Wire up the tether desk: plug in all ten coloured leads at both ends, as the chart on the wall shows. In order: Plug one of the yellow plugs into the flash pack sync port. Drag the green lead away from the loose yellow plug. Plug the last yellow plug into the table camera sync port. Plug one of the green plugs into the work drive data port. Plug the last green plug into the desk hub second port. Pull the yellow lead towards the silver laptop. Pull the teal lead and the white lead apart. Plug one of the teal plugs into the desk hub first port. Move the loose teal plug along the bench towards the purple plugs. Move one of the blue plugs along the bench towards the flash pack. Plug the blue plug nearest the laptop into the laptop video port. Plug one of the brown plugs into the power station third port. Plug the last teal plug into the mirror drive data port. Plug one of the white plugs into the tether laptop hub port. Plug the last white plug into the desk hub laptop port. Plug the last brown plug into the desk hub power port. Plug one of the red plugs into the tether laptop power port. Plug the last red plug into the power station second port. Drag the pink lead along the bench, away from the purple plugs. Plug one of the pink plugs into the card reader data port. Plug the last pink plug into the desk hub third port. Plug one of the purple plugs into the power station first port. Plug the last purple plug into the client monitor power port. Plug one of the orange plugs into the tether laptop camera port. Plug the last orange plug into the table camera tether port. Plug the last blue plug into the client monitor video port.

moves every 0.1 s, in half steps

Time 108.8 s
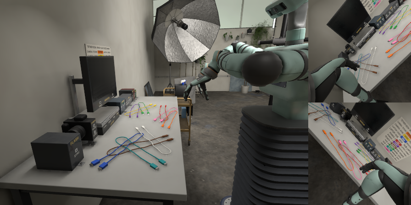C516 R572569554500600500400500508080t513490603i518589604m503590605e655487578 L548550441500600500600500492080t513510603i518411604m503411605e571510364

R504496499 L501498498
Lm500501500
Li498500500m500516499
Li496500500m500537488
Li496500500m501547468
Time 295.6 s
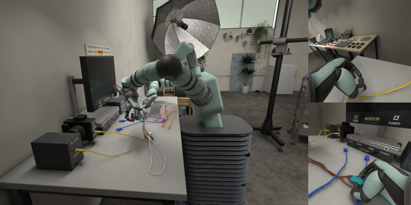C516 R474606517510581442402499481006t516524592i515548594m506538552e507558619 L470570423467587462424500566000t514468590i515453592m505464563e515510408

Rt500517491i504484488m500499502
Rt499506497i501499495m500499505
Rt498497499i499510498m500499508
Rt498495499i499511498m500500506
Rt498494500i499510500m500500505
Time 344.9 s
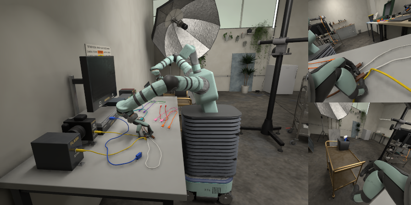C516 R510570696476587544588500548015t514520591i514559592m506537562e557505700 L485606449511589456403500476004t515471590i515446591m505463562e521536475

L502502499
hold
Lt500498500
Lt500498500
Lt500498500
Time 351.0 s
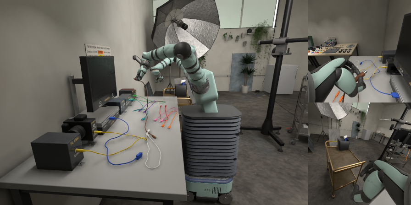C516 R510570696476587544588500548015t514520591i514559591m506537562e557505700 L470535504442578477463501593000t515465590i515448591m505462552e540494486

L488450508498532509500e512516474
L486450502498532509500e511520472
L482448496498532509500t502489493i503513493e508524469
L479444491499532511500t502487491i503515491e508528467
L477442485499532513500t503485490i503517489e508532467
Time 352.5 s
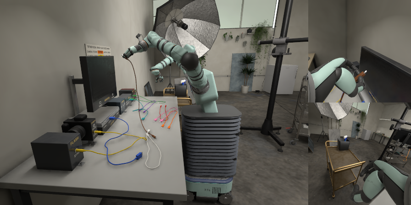C516 R510570696476587544588500548015t514520591i514559592m506537562e557506700 L456502500426564521527500596000t515465590i515448591m505462552e546508470

hold
hold
hold
hold
hold
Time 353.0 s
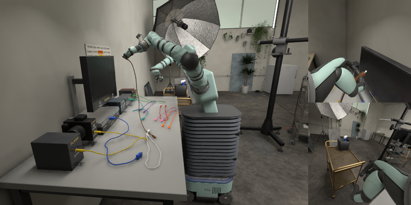C516 R510570696476587544588500548015t514520591i514559592m506537562e557506700 L457503500426564521527500596000t515466590i515448591m505462552e546508470

hold
hold
hold
hold
hold
hold
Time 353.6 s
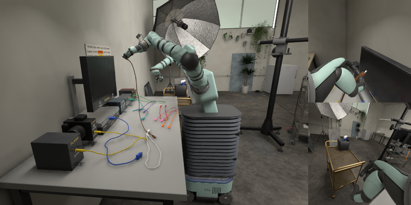C516 R510570696476587544588500548015t514520591i514559592m506537562e557506700 L457503500426564521527500596000t515466590i515448591m505462552e546508470

L497512513499498496500
L491530529498494494500
L486548547498490492500
L481562559497486490500
L480568565497486488500
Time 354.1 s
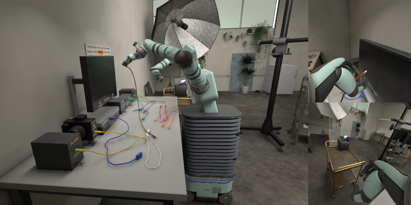C516 R510570696476587544588500548015t514520591i514559591m506537562e557506700 L452516511429570513519500598000t515466590i515448591m505462552e540505476

L482568565499488488500
L486568564499490488500t501490494i502511494m500501501
L492568564499492488500t501488492i503513492
L497568565499496488500t501491495i502510494
L501570566499498488500t501489493i502512493
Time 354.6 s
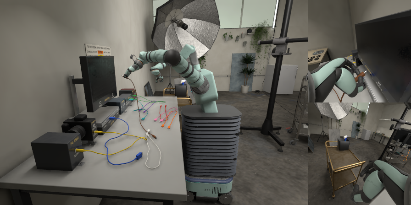C516 R510570696476587544588500548015t514520591i514559592m506537562e557505700 L450536530437578506511501599000t515466590i515448591m505463552e526503490

L503570565499500488500t502486491i503514491
L505568565501500487500t501489493i502512493
L509568564501500487500t502487492i503514491
L509568564499500488500t502484490i503516490
L510570561499500488500t503482488i504518488
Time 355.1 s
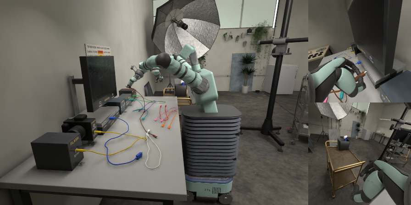C516 R510570696476587544588500548015t514520591i514559592m506537562e557505700 L451557548447584505510501599000t515465590i516448591m505463553e514507505

L514572560501502489500t503481486i504520486
L515572556501502489500t504480485i504521484
L517574555499500488500
L513576555500500485500i505521485
L503576551499502482500
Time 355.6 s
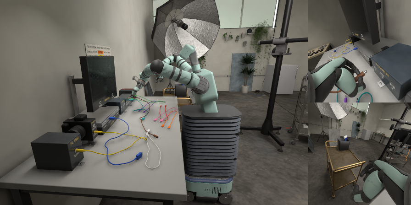C516 R510570697476587544588500548015t514520591i514559592m506537562e557505700 L455579564458591504511501599000t514465590i515448591m505463553e505517520

L486572539498502476500
L472564528499502471500
L474546517500502477500
L479528508500502485500
L488512501500502492500
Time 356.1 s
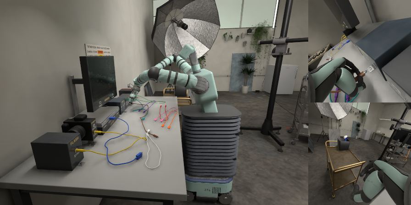C516 R510570697476587544588500548015t514520591i514559592m506537562e557505700 L449594571478597502512500599000t514465589i515448591m505463553e501529533

L496504499501500496500
L498500499t503481487i504520486
L499498498500500500500t503485491i504516489m500499499
Lt502489494i503513492
Lt501492496i502510494
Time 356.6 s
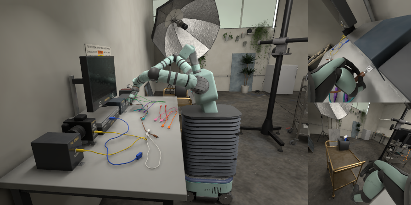C516 R510570697476587544588500548015t514520591i514559592m506537562e557505700 L449594571479598502511500599000t515466590i515448591m505462552e500530535

L501496498
hold
hold
hold
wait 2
L501498496
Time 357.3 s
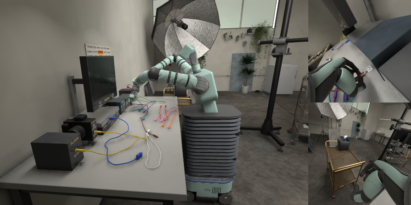C516 R510570697476587544588500548015t514520591i514559592m506537562e557505700 L448594571479598502511500599000t514466590i515448591m505462552e500530535

hold
hold
hold
hold
hold
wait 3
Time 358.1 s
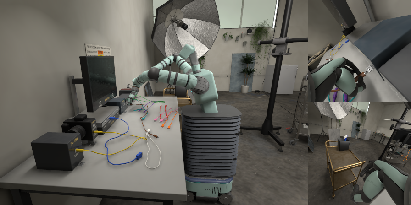C516 R510570697476587544588500548015t514520591i514559592m506537562e557505700 L448594571479598502511500599000t514466590i515448591m505462552e500530535

hold
hold
hold
hold
L496496499501496502500
L487494499501492502500
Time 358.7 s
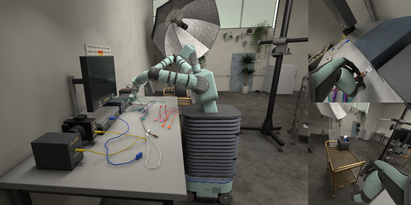C516 R510570697476587544588500548015t514520591i514559592m506537562e557505700 L447594571479598502509500600000t514466590i515448591m505462552e500530535

L485494500501490504500
L488496501501492504500t502490494i502511494m500501501
L489496499501494502500
L493496498501498502500t502491495i501510495m500500501
L496498499501500502500
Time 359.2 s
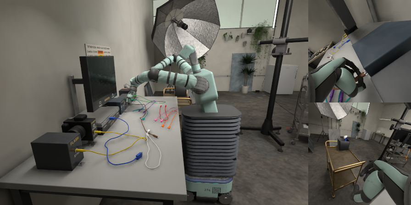C516 R510570697476587544588500548015t514520591i514559591m506537562e557505700 L444594571477597501504500600000t514466590i515448591m505462553e500532539

L494498500501498502500
L494496500500494500500
L492496500500492500500t503488493i503512493
L492498500t504486491i503514491
L495498497501498502500t504484489i502516489
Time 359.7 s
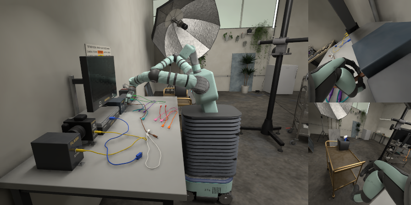C516 R510570697476587544588500548015t514520591i514559592m506537562e557506700 L442594572476597500499500600000t513466590i517448591m505462553e501533542

Lt504482487i501518487
L499498498500500500500t506480485i503520485
Lt506479484i503521484
hold
hold
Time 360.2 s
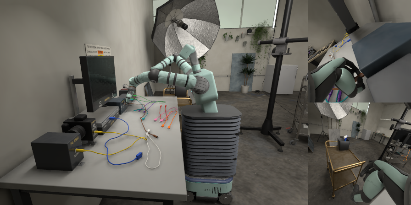C516 R510570697476587544588500548015t514520591i514559592m506537562e557505700 L442594572476597500499500600000t513466590i515448591m505462553e501533542

L509498494
L517498493
L523498494
L523496494
L515494496
